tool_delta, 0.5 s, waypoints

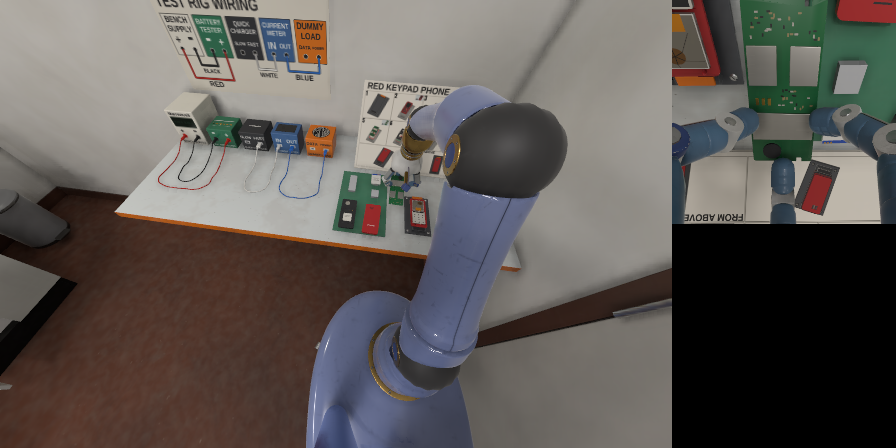R 206 526 541, 3 96 28, -78 -15 61, 40, tips 0 -28 146, 24 14 146, -24 13 146. Base. Camera 618, 0 82 57, 100 0 0

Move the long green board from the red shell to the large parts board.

R518624538505515500485t500506498i491494497m509495497
